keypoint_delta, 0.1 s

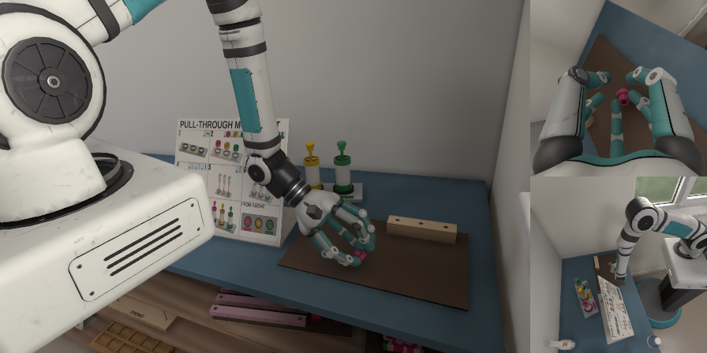R 128 440 545, 65 64 -41, -37 73 57, 35, tips 0 -31 146, 30 -9 147, 15 17 148, -17 16 147, -30 -10 147. Base. Camera 495, -6 42 90, 99 13 0

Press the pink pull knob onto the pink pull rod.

R489510500510493517519476490t500500500i500500500m489498496r511499497l500500500
